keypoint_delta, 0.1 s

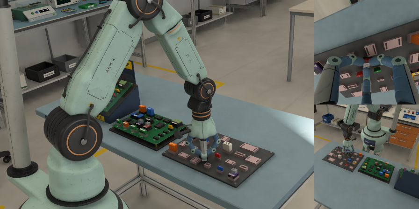R 89 722 1100, 1 100 0, 5 0 100, 12, tips 0 -14 131, 13 7 132, -12 7 132. Base. Camera 740, -4 43 90, 100 9 0

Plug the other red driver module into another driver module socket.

R500493500501501512499501488t500508495i489494492m511494492 B500500500
